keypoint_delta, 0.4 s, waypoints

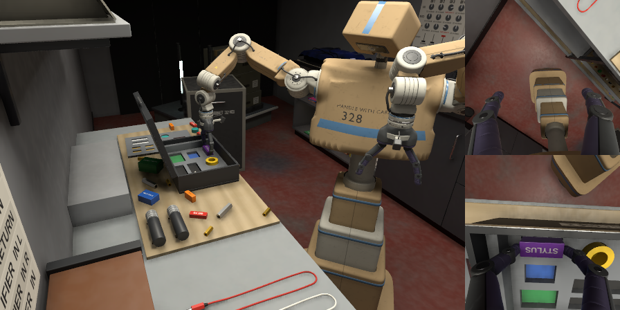R -115 631 1340, 0 100 -1, 39 -1 -92, 66, tips 0 -43 146, 0 40 147. L 424 457 791, 0 100 0, -92 0 38, 126, tips 0 75 146, 0 -74 147. Base. Camera 686, 0 45 90, 100 1 0

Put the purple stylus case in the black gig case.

R500500500499501504502501495t500497500i500503500 L500500500500500500500500500 B500500500
